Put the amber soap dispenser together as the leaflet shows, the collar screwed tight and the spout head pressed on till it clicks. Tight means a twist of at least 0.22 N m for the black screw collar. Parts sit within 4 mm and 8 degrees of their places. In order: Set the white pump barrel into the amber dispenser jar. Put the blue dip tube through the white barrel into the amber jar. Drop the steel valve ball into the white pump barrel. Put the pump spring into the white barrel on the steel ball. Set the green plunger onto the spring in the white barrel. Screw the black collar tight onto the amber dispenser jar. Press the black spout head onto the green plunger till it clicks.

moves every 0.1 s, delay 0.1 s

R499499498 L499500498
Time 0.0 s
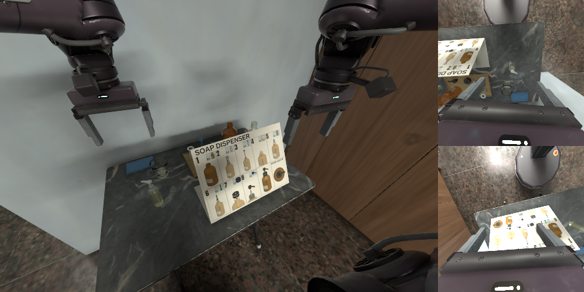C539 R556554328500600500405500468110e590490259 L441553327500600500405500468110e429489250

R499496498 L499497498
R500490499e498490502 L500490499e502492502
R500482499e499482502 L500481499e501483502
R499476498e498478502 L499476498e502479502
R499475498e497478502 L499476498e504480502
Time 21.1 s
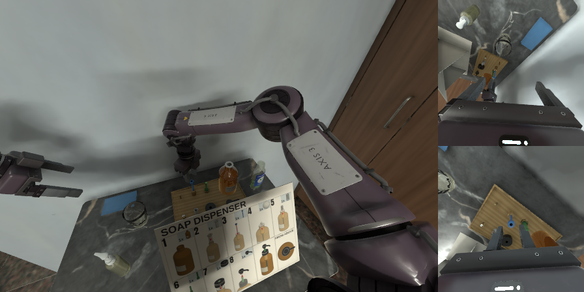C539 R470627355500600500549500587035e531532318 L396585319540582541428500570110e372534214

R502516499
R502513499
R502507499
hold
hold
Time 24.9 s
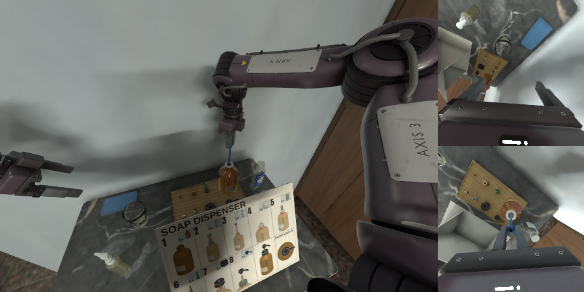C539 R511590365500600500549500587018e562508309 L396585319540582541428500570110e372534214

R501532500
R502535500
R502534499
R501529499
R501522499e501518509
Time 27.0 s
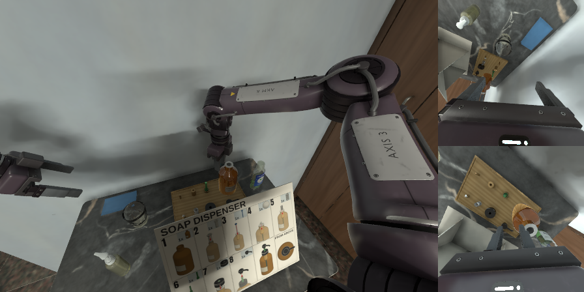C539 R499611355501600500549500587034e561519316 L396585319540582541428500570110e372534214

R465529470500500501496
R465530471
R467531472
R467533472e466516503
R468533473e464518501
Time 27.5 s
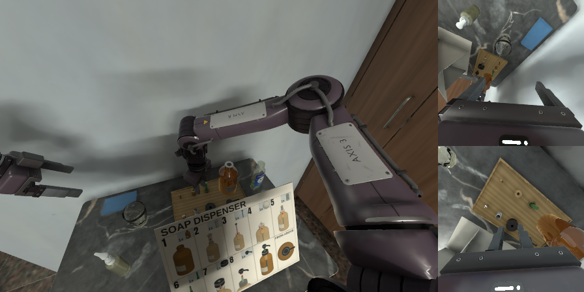C539 R479628339500600500549500587030e547528320 L396585319540582541428500570110e372534214

R469533473
R472532475
R479526481
R486519487
R494510494
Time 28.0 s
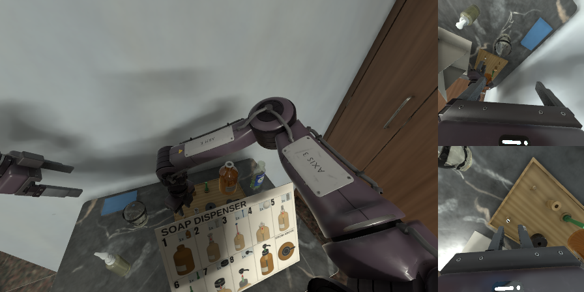C539 R464645327500600500549500587030e531538320 L396585319540582541428500570110e372534214

hold
hold
hold
R501508500 L501499499
R500516500
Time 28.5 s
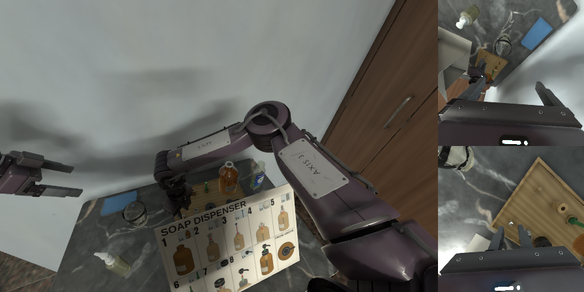C539 R463647327500600500549500587030e528540319 L396585319540582541428500570110e372534214

R501518499
R501515500
R502509499
hold
hold
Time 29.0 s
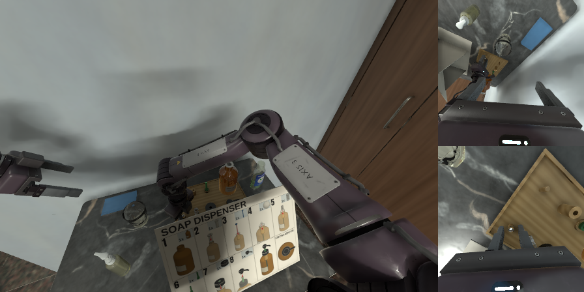C539 R463655326500600500549500587030e527545319 L396585319540582541428500570110e372534214

R501499500500500500480
hold
hold
R501499499
hold
R501499499501500500497
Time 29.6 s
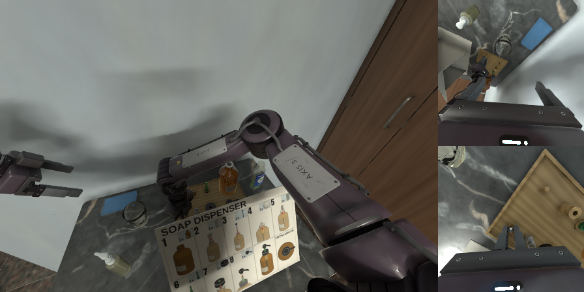C539 R463655327500600500549500587012e527545319 L396585319540582541428500570110e372534214

hold
R501499499500500500500
hold
hold
R501487500
R502472500
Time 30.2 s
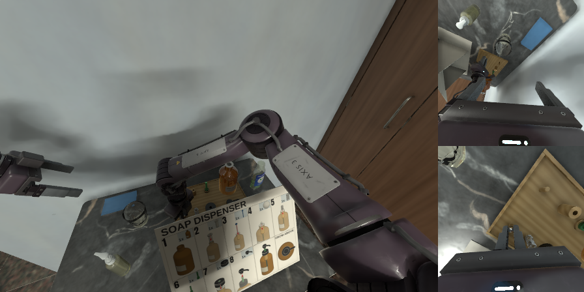C539 R463655326500600500549500587011e526545319 L396585319540582541428500570110e372534214

R507462504
R513459508
R519459514
R525463518
R530467522
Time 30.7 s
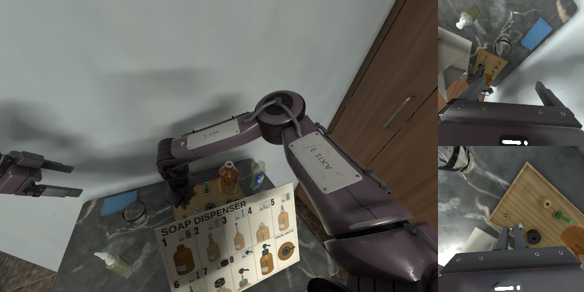C539 R468635331500600500549500587011e535534320 L396584319540582541428500570110e372534214

R532469524
R534472525e525482496
R534474525
R535476526
R536478527
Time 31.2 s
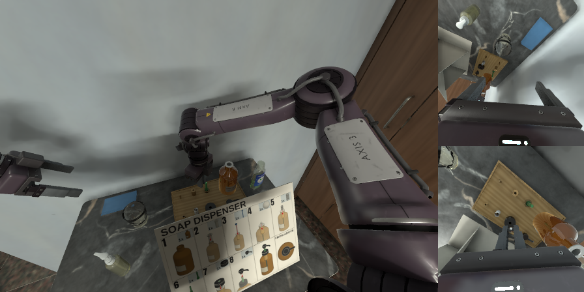C539 R485619344500600500549500587011e551523318 L396585319540582541428500570110e372534214

R537481528
R537483528
R536487526
R533493524
R525501518
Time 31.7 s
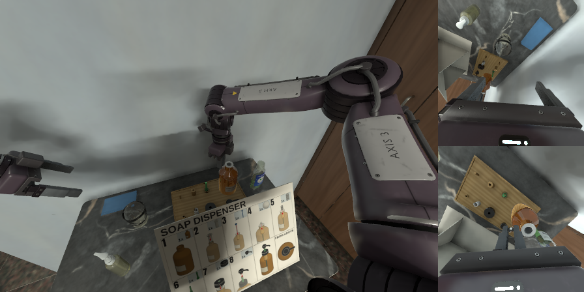C539 R504609359500600500549500587011e563519315 L396584319540582541428500570110e372534214

R516507511
R508506505
hold
hold
hold
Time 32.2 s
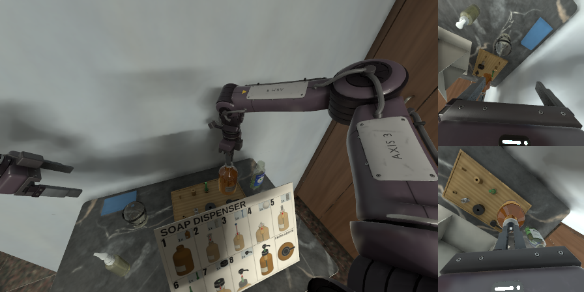C539 R512611365500600500549500587011e565521315 L396585319540582541428500570110e372534214

R501500499
hold
hold
R501500499
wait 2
R501503499
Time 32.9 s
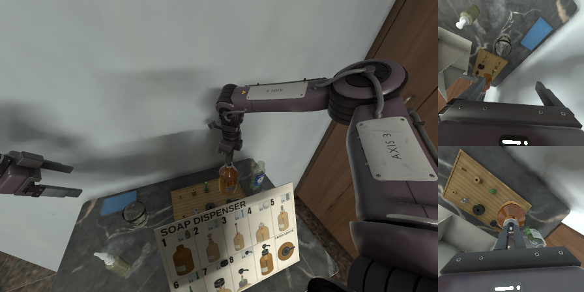C539 R512611365500600500549500587011e565521315 L396584319540582541428500570110e372534214

R501506499
R501507499
R501506499500500500517
hold
hold
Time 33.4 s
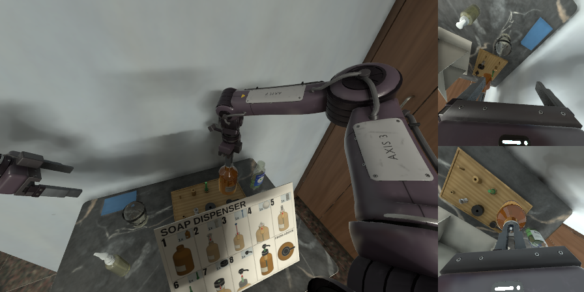C539 R511614364500600500549500587011e565522316 L396585319540582541428500570110e372534214

hold
hold
hold
hold
hold
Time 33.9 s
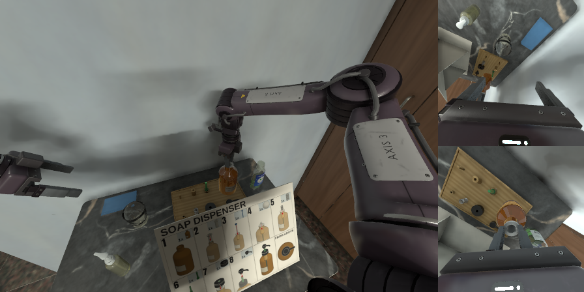C539 R511614365500600500549500587028e565522316 L396584319540582541428500570110e372534214

hold
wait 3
R500490498
R498482496e495490496
R490485488500499500500
R481493480500498500500
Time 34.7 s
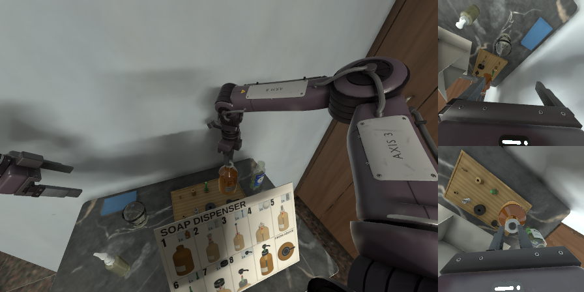C539 R510609363500600500549500587028e565520315 L396584319540582541428500570110e372534214

R474504474500497500500
R470512470500497500503
R469518469500496500500
R469522470500495501500
R472525471500495501500
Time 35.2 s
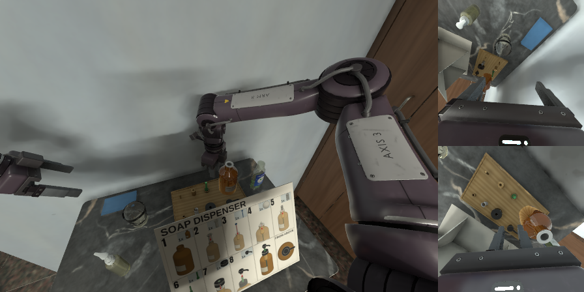C539 R494615349501600500543499590028e559520316 L396584319540582541428500570110e372534214

R473527472500496500500
R474530473500496500500
R476532476500496501500e473516505
R481534480500496501500e475517504
R485534484500497501500
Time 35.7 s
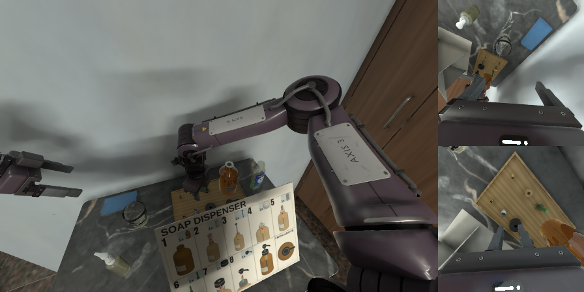C539 R480632335500600500535500594031e547528320 L396585319540582541428500570110e372534214

R491529490
R497522495500499500500
R500511498
hold
hold
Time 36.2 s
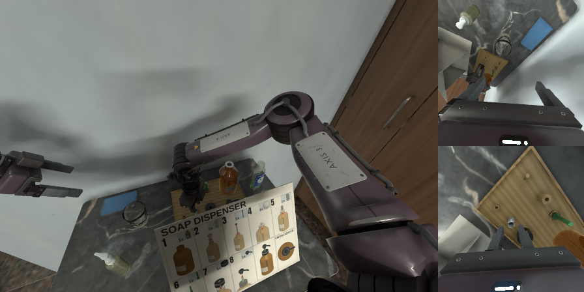C539 R476644331500600500533500594031e539536321 L396585319540582541428500570110e372534214

hold
hold
R501508500
R501517500
R501519499
R502516500
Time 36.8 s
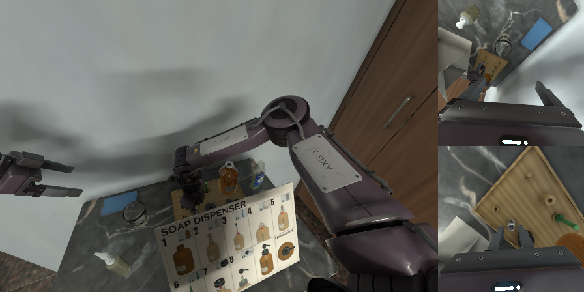C539 R475648331500600500533500594031e538538322 L396585319540582541428500570110e372534214

R502509499
R501502499
hold
R501499499500500500484
hold
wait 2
